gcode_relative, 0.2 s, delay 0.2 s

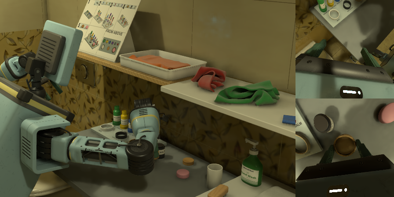R 511 -303 64, 18 -3 -98, -13 -99 0, 67. L 354 257 206, 35 -51 -79, -82 -58 0, 110. Base. Camera -514 -1551 832, 60 74 -31, 78 -63 0

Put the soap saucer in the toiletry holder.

T1 G91 G1 X3.9 Y32.3 Z1.9 A-0.1 B0.0 C3.2 S61.0
